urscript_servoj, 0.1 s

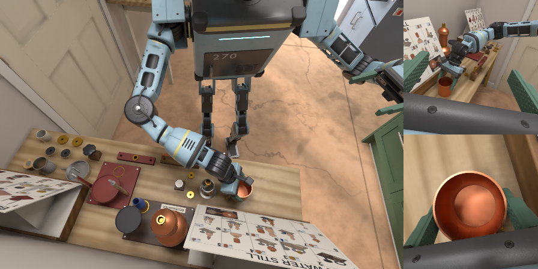R joints 91 24 -91 81 -101 48 -15, 561 -22 63, 17 47 -87, 94 -33 0, 79. L joints 44 51 14 109 -49 81 -47, 424 299 434, 16 -98 -11, -99 -16 -5, 110. Torso joints 440. Base. Camera 777 -186 900, -49 3 -87, 7 100 -1
servoj([1.5924, 0.4187, -1.5861, 1.4081, -1.7541, 0.8420, -0.2692]) # right
rq_move(71) # right
servoj([0.7751, 0.8877, 0.2366, 1.9040, -0.8596, 1.4151, -0.8150]) # left
rq_move(0) # left
set_torso([0.440])
set_base([0.000, 0.000, 0.0000])

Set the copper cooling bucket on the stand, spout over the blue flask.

servoj([1.6060, 0.4258, -1.5817, 1.4273, -1.7535, 0.8555, -0.2561]) # right
rq_move(94) # right
servoj([0.7743, 0.8878, 0.2376, 1.9048, -0.8594, 1.4151, -0.8148]) # left
set_base([0.000, 0.000, 0.0001])
